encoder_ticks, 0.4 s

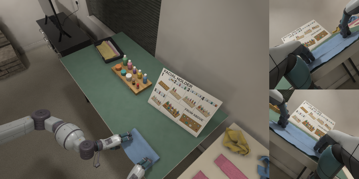R joints 58 48 -18 107 29 -42 24, 859 -341 -13, 54 8 -84, 82 14 55, 92, tips 21 2 153, 29 114 154, 6 114 154. L joints 93 18 -71 99 -4 -69 69, 862 -147 -13, 54 -10 -83, -82 16 -55, 92, tips 21 -2 153, 30 -114 155, 6 -115 154. Torso joints 278. Base. Camera 698 -482 1054, 37 48 -80, 79 -62 -1
2704,2590,1844,3269,2382,1574,2326,92,21,2,153,29,114,154,6,114,154,3110,2248,1235,3176,2002,1261,2832,92,21,-2,153,30,-114,155,6,-115,154,278,0,0,2048

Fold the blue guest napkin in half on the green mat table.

2713,2602,1850,3290,2394,1549,2332,92,21,1,154,30,114,155,5,114,155,3119,2248,1247,3194,2022,1241,2816,91,21,-2,153,30,-114,154,6,-114,155,278,0,0,2048
